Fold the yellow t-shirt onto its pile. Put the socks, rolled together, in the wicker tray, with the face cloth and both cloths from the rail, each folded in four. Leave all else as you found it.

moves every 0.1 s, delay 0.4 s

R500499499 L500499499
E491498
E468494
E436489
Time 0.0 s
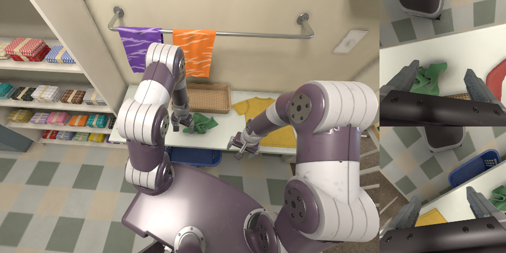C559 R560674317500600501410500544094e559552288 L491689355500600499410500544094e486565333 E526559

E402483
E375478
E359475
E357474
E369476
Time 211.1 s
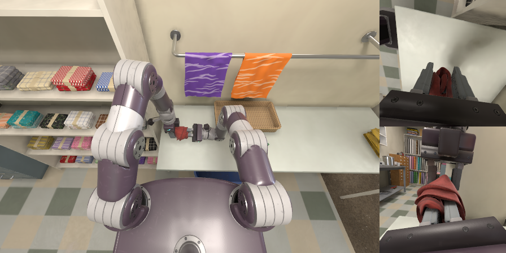C557 R485681357401486501505469595013e544623338 L478686355507600500501500600040e468566325 E500557

hold
R499499498 L500499499500500500497
R497499498
R496499499 L500499499500500500497
R497499499
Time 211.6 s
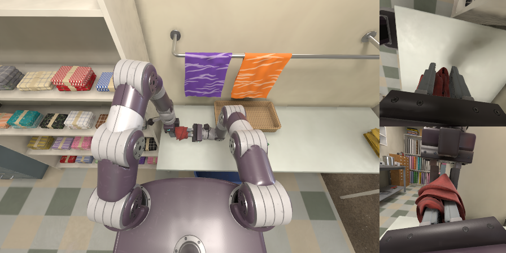C557 R485681357401486501505469595013e544623338 L478686355506600500501500600031e468566325 E500557

R496499499 L500499499500499500497
R496498499500500500511
L501499500501500499497
R497499498500500500494
L502499501501500499497
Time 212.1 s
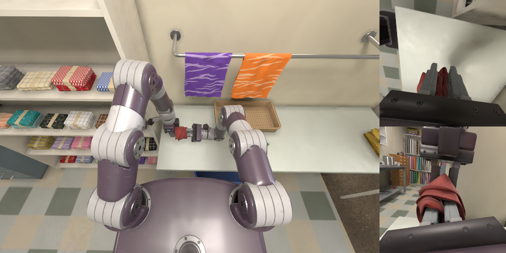C557 R484681357401486501505469595013e543623338 L478686355506600500501500600025e468566325 E500557

hold
L502499500500499500497
hold
L502499501501499499497
L502499501501500499500
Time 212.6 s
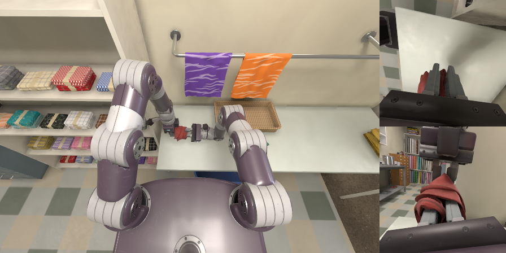C557 R483681357401486501505469595017e543623338 L477686355506600500501500600017e468565325 E500557

R497499498500500500503 L502499500501500499497
hold
hold
L502499501
hold
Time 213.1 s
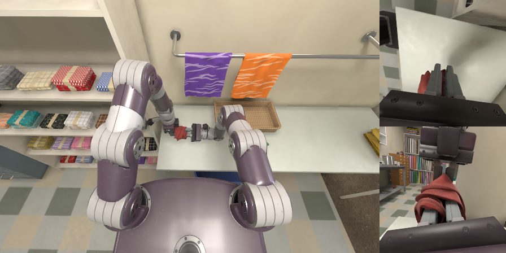C557 R483681357401486501505469595017e543623338 L477686355506600499501500600012e468566325 E500557

hold
hold
L502499500500499500497
hold
hold
L502499501501500499500
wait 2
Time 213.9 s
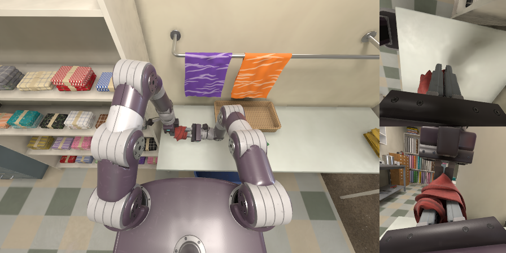C557 R483681357401487501505469595020e543623338 L477686354506600499501501600007e468566325 E500557

hold
R499498498
R501499498
R502499499
R502499499
R503499499500500500497
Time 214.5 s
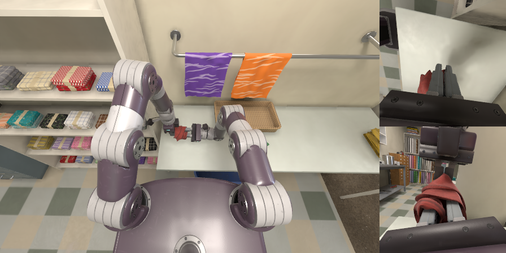C557 R483681357401487501505469595020e543623338 L477686355506600499501500600008e468566325 E500557

R503499499
R503499499
R503500499
R504500499
R504499499
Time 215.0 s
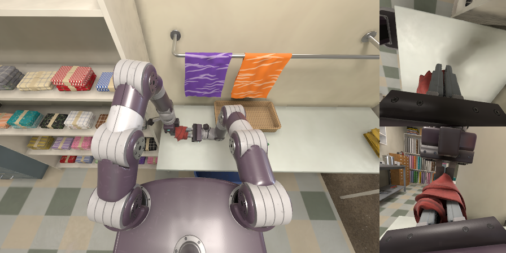C557 R484681357401487501505469595020e544623338 L478686355507600500501500600007e468566325 E500557

R503499499
R503500499500500500503
hold
R501499499
hold
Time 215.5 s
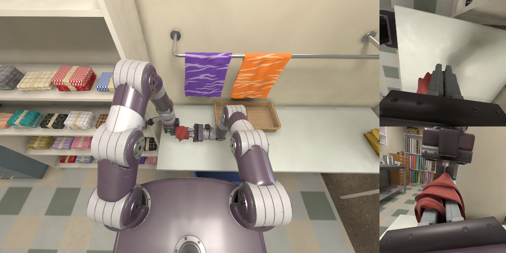C557 R486682357401487501505469595017e545623338 L478686355507600500501500600007e468566325 E500557

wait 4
R498499499
R495499499
R494498499
R494498499
R495498499
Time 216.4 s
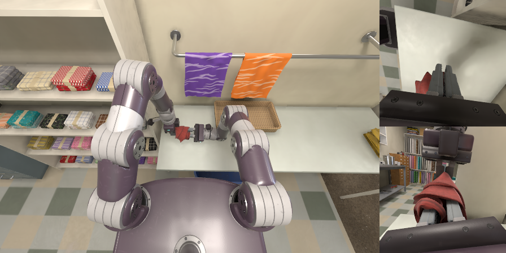C557 R487682357401487501505469595020e546623338 L478686355507600500501500600007e468566325 E500557

R495498499 L500499499500500500513
L499499499
L498499499500500500530
R500499499500500500497 L498499499
R500499499500500500490 L497499499500500500506
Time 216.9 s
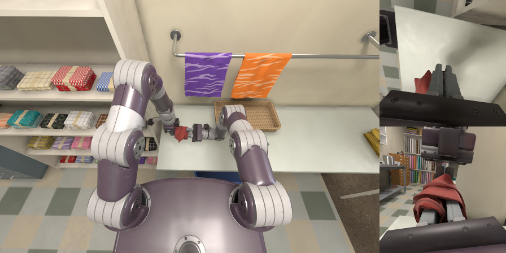C557 R485681357401487501505469595020e544623338 L478686355507600500501500600007e468566325 E500557

R500499499500500500505 L492497499
R500499499500500500509 L486495499500500500507
L483494499
R499501499 L483495499500500500507
R500506499501500497500 L484495499
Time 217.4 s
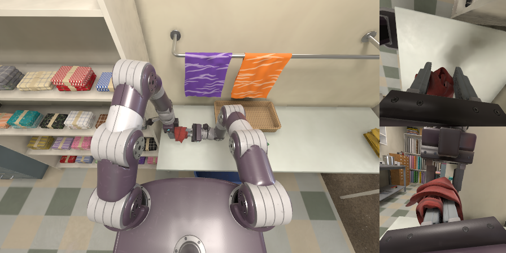C557 R484681357401487501505469595010e543622338 L477686355507600500501500600046e467566325 E500557

R502512499502500493500 L485495499
R503515499503500490500 L489495499501500500500
R503516499503500490500 L493496498502500500505
R502515499502500490500 L496496497503500500500
R502515498502500490500 L496496497503500500500
